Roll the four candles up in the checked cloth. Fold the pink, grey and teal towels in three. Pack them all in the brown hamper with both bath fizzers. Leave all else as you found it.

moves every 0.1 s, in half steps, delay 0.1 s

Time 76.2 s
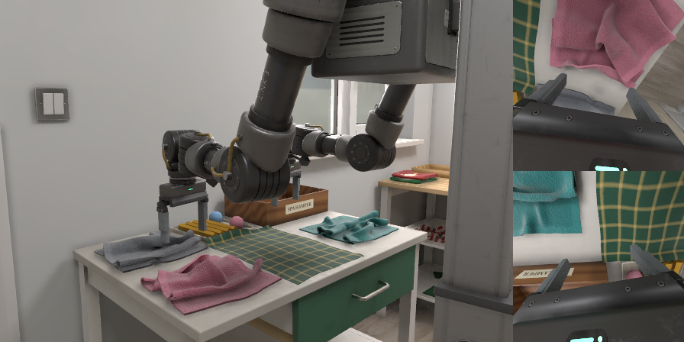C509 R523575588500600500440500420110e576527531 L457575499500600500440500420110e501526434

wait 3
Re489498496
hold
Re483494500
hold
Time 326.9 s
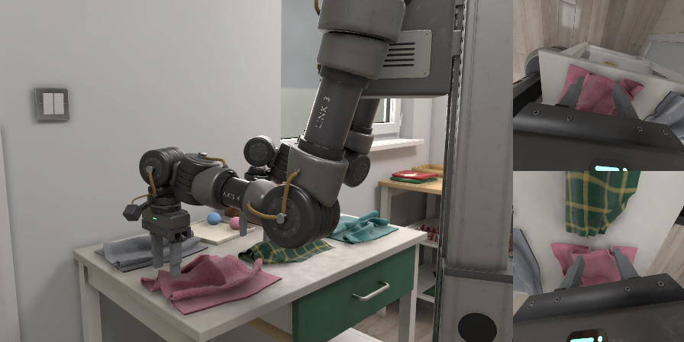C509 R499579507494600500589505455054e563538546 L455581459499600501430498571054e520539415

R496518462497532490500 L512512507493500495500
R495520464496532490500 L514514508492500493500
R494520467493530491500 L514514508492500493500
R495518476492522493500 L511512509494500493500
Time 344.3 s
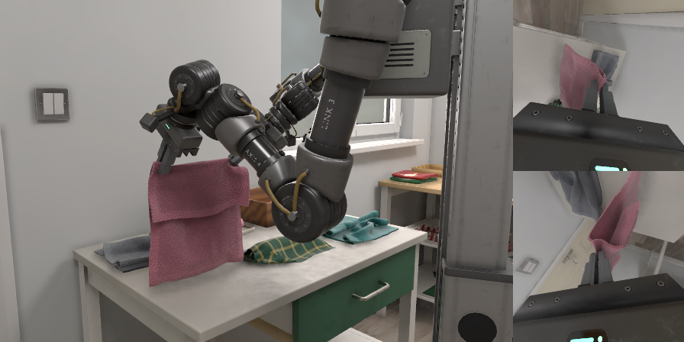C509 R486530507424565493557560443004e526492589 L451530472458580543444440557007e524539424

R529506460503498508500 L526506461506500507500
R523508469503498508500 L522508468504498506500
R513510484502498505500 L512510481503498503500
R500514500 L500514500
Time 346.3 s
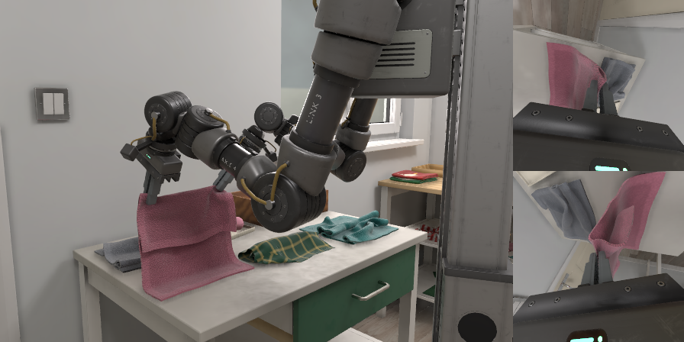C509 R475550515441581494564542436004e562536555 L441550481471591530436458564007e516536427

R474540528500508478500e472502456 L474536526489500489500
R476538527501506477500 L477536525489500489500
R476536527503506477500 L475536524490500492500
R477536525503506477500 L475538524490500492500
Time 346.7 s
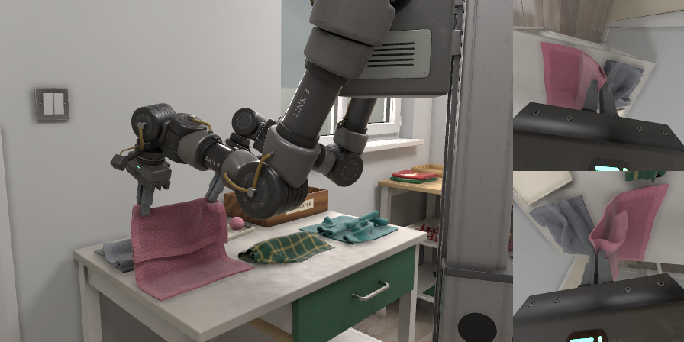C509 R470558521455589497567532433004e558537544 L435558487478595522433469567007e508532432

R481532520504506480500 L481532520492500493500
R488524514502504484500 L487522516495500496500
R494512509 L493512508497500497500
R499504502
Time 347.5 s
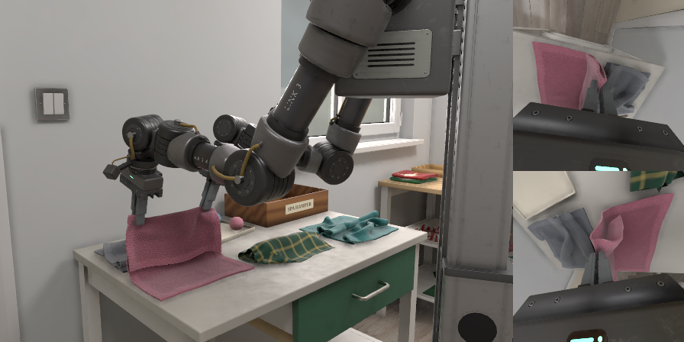C509 R466564525466594501568525431004e550536540 L432564491483597518432475569007e503527438

hold
hold
hold
hold
hold
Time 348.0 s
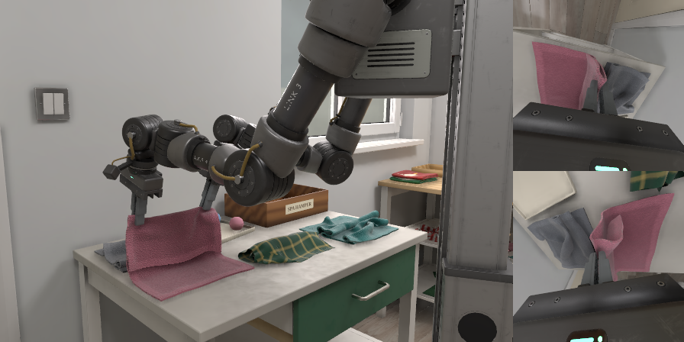C509 R466564525466594501568525431004e550536540 L431564491483597518432475569007e503527438

R505500493501500498500 L507500494
R512500487503500497500 L512500487
R521502480505502498500 L521504480
R527504476505502498500 L525504476501500503500
R531506471503502497500 L531506471
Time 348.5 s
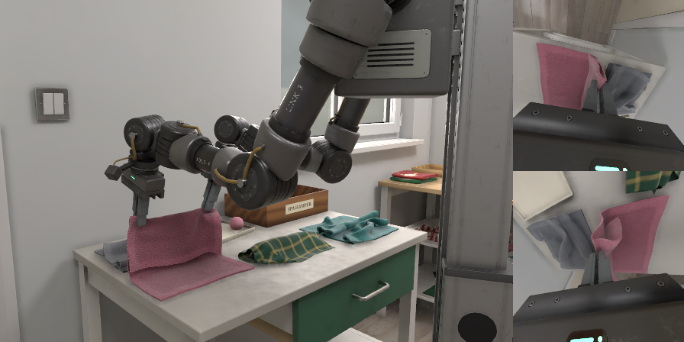C509 R468565523468595503568525431004e550535544 L434565488483597518432475569007e505529436

R532508470503500497500 L532508468
R532512468504500500500 L531514467502500501500
R533516466504500501500 L531518467503502503500
R532522468504502501500 L532522468503502503500
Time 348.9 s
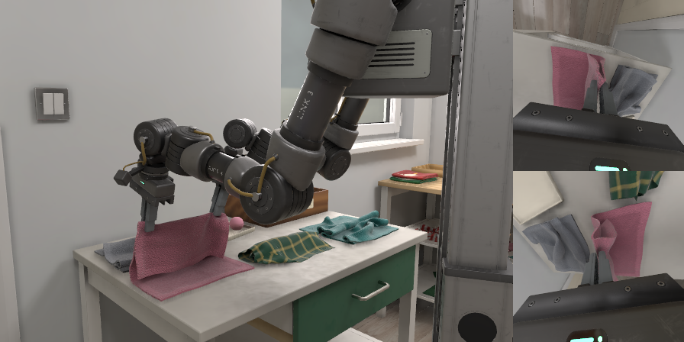C509 R475566516468595506568527432004e550534550 L440566482481596519432473568007e512534429

R532524468504500501500 L532524468503500503500
R529528471506500500500 L529528471503500503500
R528530473506500500500 L526532472503500503500
R526534474504502500500 L524534473503500503500
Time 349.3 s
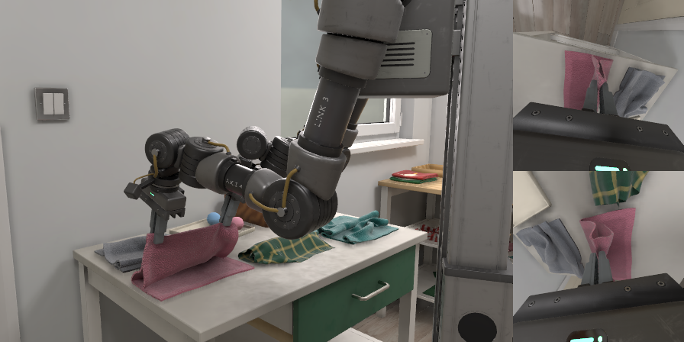C509 R481571510467594510567531432004e550533553 L446571476479595521433470568007e521538424

R523536475505502498500 L522536477503500503500
R522538477506502496500 L522538479503500503500
R519536480508502497500 L521538480
R518538483508504497500 L518540483502500501500
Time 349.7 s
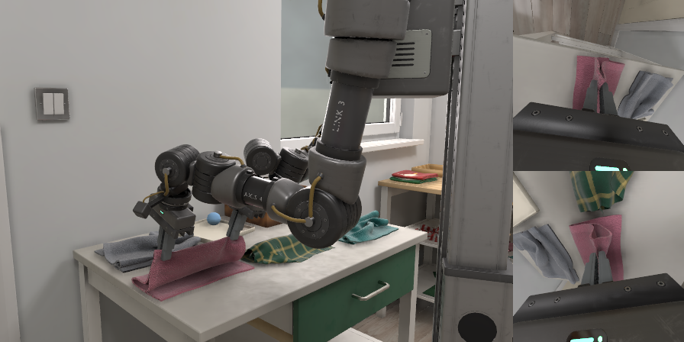C509 R486579505468594515566533433004e549533552 L451579471477594523434467568007e531540421

R512538487507504494500 L513540488
R508536490505502493500 L508536490
R507534494506502496500 L507536492e519500507
R507532494506502496500 L504532495
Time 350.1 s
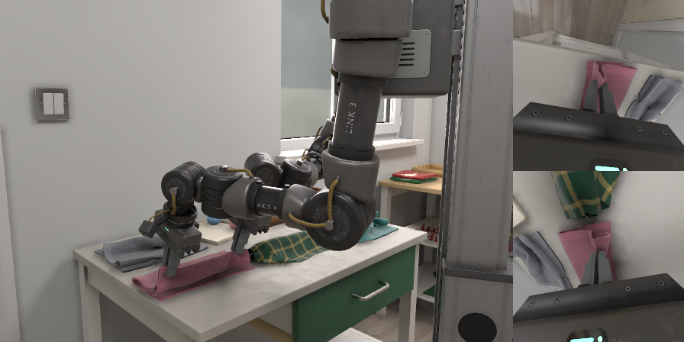C509 R489587502472594520566534433004e550534547 L454587468476594524434466567007e537541422

R505530498504502495500 L503530497
R503524499504502495500 L501522496499498502500
R501518498503502497500 L503518499e504502491
Le499502491
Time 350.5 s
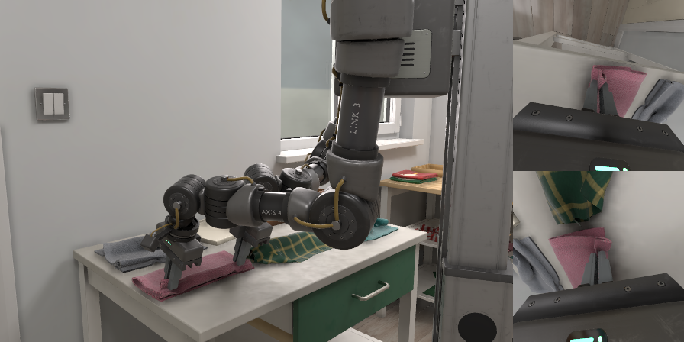C509 R490593501476594524566534433004e551536542 L455593467476594524434466567007e539541423

hold
hold
R501502503
hold
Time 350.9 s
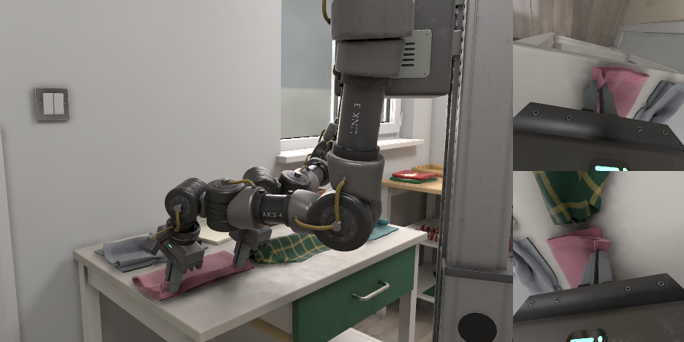C509 R490594501476594524566534433004e551536541 L455594467476594524434466567007e539541422

hold
R500500500
R499494502 L497496501
R496486505497500501500 L497486503
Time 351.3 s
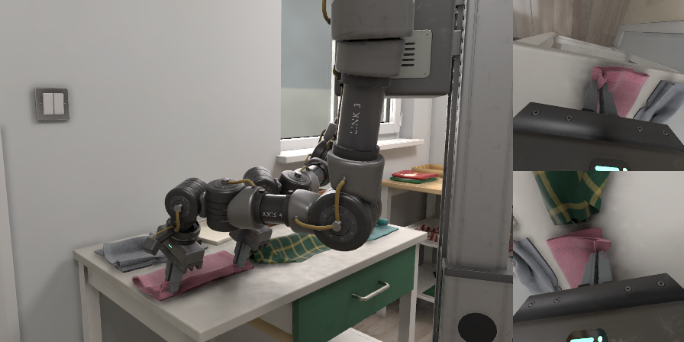C509 R490594501476594524566534433004e551536541 L455594467476594524434466567007e539541422

R492472510495498502500 L493472508501502498500
R488460513492498503500 L488460513499502497500
R483452515491496505500e490490526 L482452517
R482454519491496505500e490490524 L480452518497500497500
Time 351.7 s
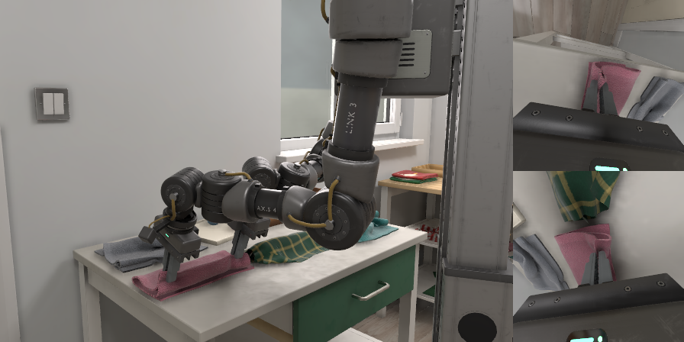C509 R488587503474594520566533433004e551535545 L453588469477594524434467568007e537541422

R479454520492498503500e495492524 L479454520
R478456521492498503500 L480456522497500497500
R477456525492498503500 L478454523
R474456526492498503500 L474454526497500497500
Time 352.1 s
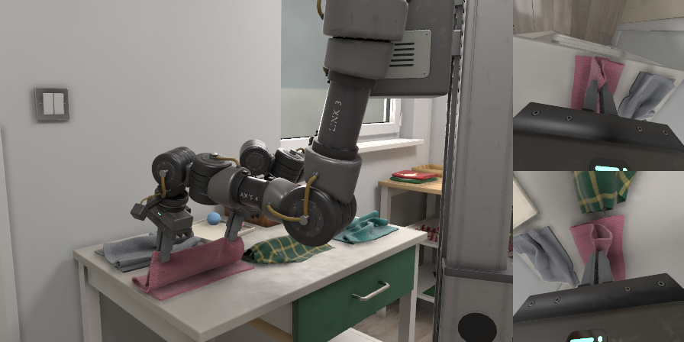C509 R484578507471595514567530432004e550534550 L449578473479595522433469568007e528540423

R471456529492498503500 L471456529497500497500
R468458532491498501500 L468458532497500497500
R467464534491498501500 L468464532497500497500
R468472532493498501500 L467470534497500497500
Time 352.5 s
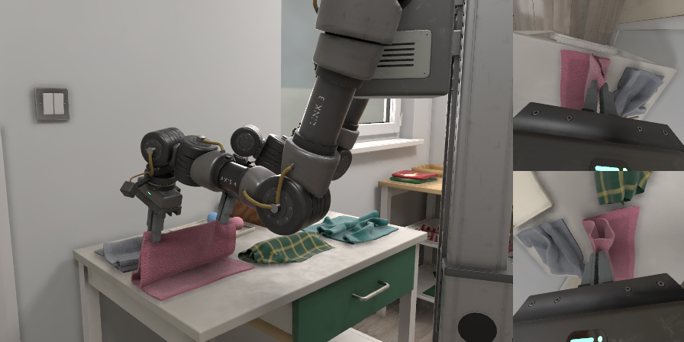C509 R477569514470595507567527431004e551534550 L443569479480596520433472568007e518537427

R467478534 L467476534497500497500
R464484535497500501500 L465482538
R463488537497500501500 L463488537
R465492538497500501500 L464490535
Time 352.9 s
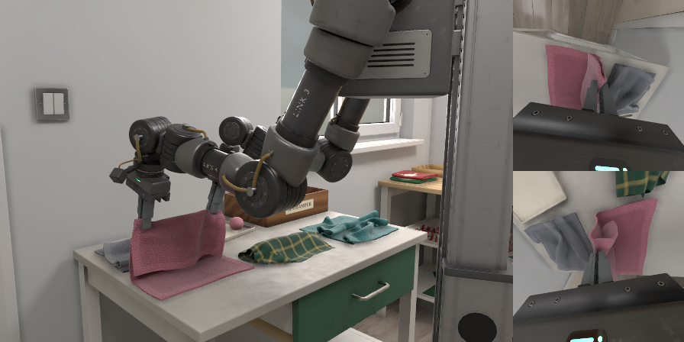C509 R470565521469595504568525431004e551535546 L436565487482597518432475569007e508531433

R469494533498500499500 L468494532499500497500
R474498526 L474498526
R479508520499500497500 L481508520496500499500
R482518517500500496500 L485518516496500499500
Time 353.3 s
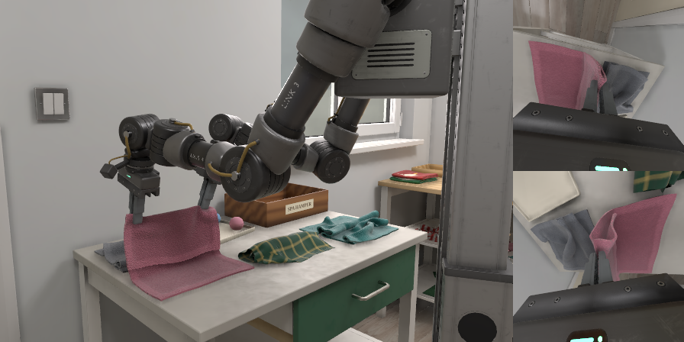C509 R464564527469595502568524431004e548535541 L429564493484597517432476569007e501526440

R489522511500502494500 L488522513
R493520506500502494500 L493522508499500497500
R497514503 L497514503
R499506502
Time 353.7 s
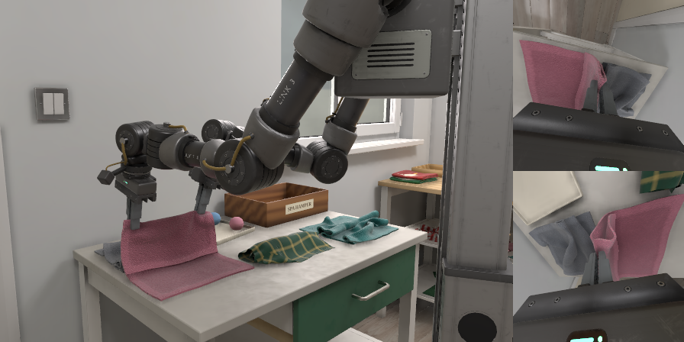C509 R462568529473596502569521430004e546534537 L427569495486598516431479570007e499523442

hold
hold
hold
hold
R506502496 L504500495
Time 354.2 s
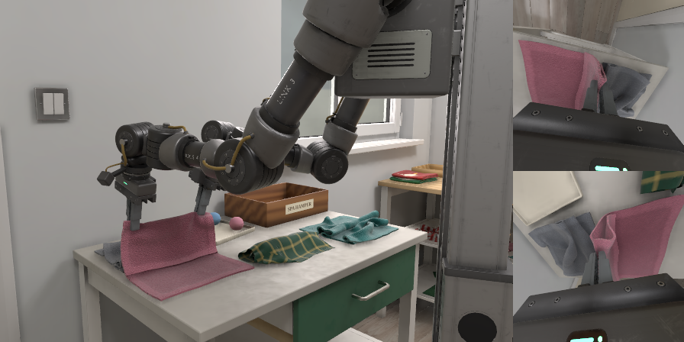C509 R462569530473596502568521430004e546535536 L427569495485598516431479570007e498523442

R511502489502500501500 L511502489
R519504480504500501500 L519504480501500503500
R525506476506500502500 L523508475
R528512473506500500500 L529512471503500503500
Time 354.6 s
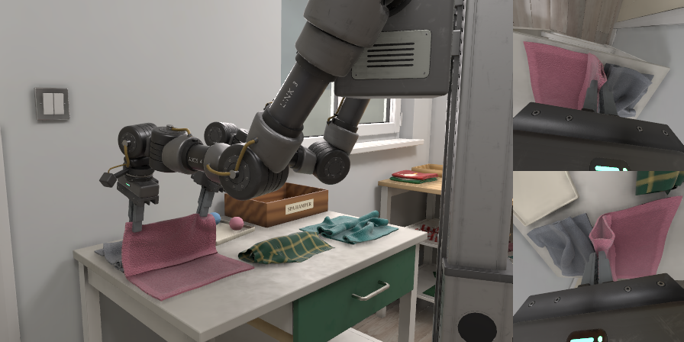C509 R464570527472596504568523430004e548535538 L430570493484597516432478569007e501525440

R529514471504500500500e506500522 L528514473503500503500
R529520471504500500500e506498517 L529520471503500503500
R529522471504502500500 L529524471503500503500
R530526469504502500500 L530526469503500503500
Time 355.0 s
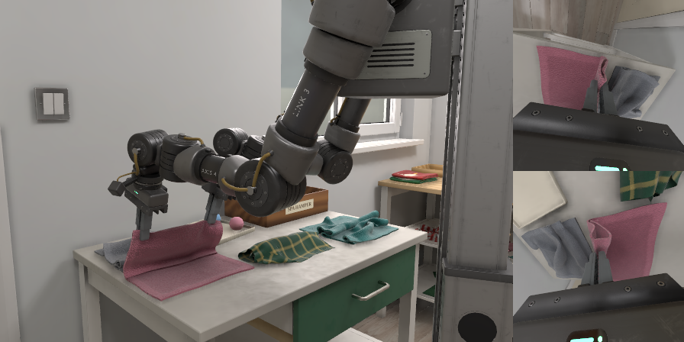C509 R470573521472596509568526431004e550535542 L436573487482597518432475569007e508531435

R530526469504502500500 L529526471
R529528471506500500500 L529528471501500503500
R528528473506500500500 L527530470503500503500
R528528473504500500500 L526530472
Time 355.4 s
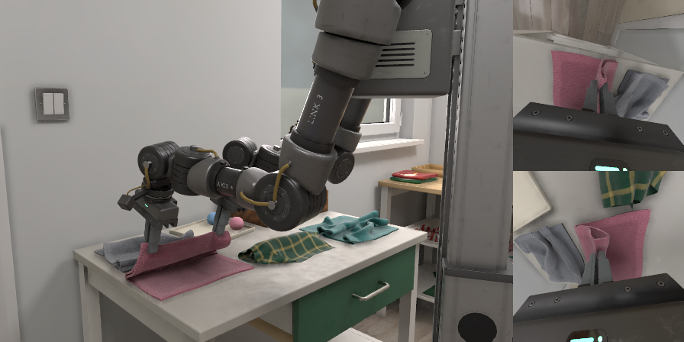C509 R476579515472595513567529432004e552535544 L442579481480596520433472569007e516536429

R526528472505502498500 L526528474504500501500
R526528474507502499500 L526528474503500503500
R526528474506502500500 L528530474503500503500
R525528476507502499500 L526528474503500503500
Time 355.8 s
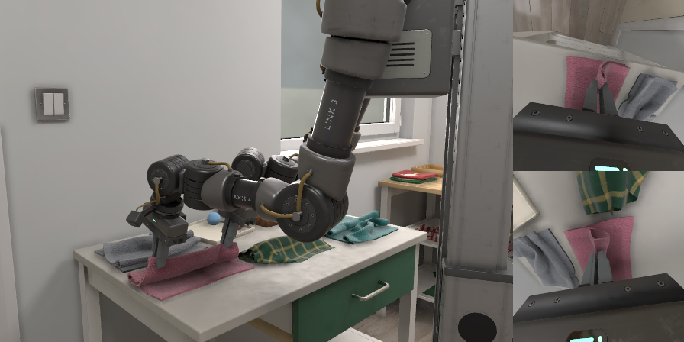C509 R482585509472595517566532432004e551535544 L447585475478595522433469568007e525539425

R525526476507502499500 L525526476503500503500e545506495
R522524477505502498500 L522526477503500503500e542504498
R522522477503502497500 L522524479
R522520479503502497500 L521520480
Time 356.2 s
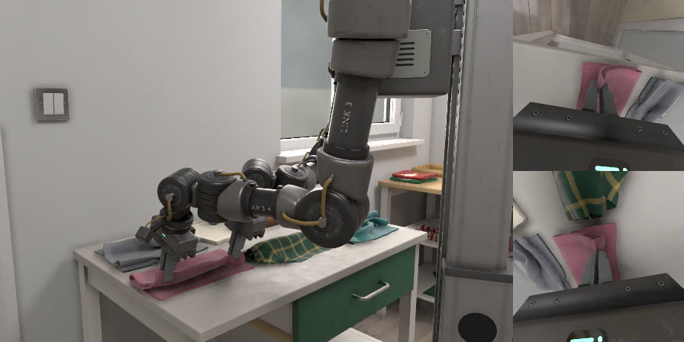C509 R487590504474594522566534433004e550535543 L452590470476594524434466567007e534540423

R518516481503500497500 L518516481
R514512486503500497500 L513512484
R511508489 L509508489
L506504496
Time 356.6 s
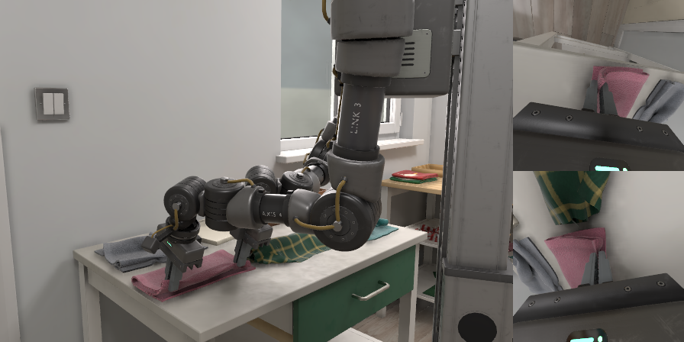C509 R490593501476594524566534433004e550535540 L455593466476594524434466567007e539541422

R503502499
hold
hold
R500500500501500498512 L500500500500500500512
hold
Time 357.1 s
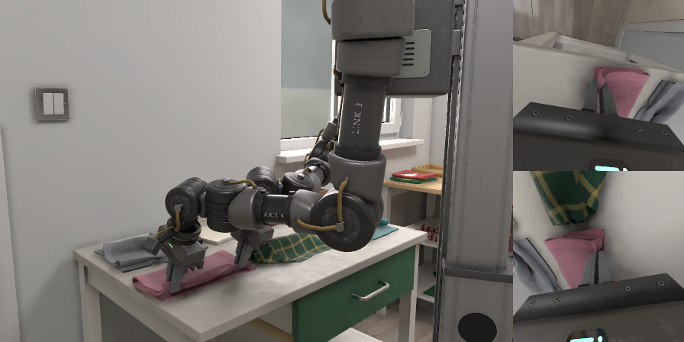C509 R491594500476594524566534433004e550535540 L456594466476594524434466567007e540541421

hold
hold
hold
hold
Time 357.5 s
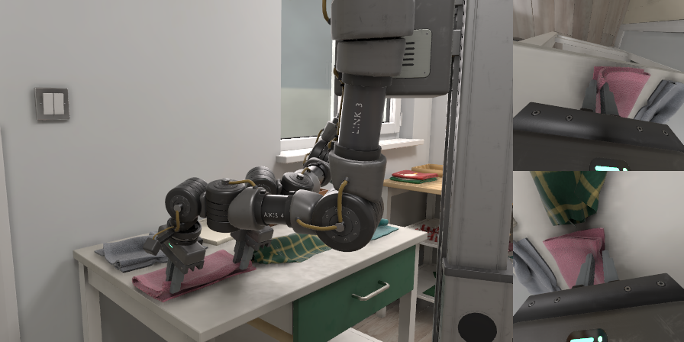C509 R491594500477594524566534433016e549535539 L456594466476594524434466567016e540541421

hold
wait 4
Le493502486
Le488504476
Le485504472
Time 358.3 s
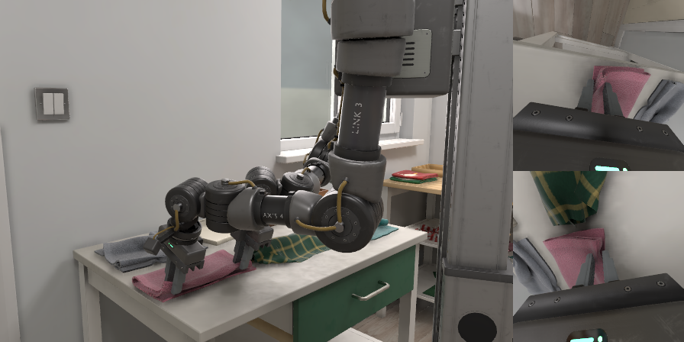C509 R491594500476594524566534433016e549535539 L456594466476594524434466567019e540541420

hold
Re506500511
Re510502517
Re513502520
